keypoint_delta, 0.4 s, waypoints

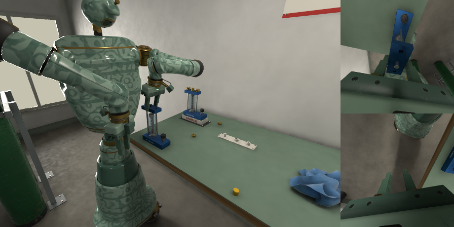R -178 353 503, -1 100 0, 32 0 95, 31. L -98 273 742, -19 97 17, -68 -1 -73, 45. Base. Camera 467, 0 39 92, 100 1 0

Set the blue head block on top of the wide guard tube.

R500500500 L500504500506500507492500492 B500500500
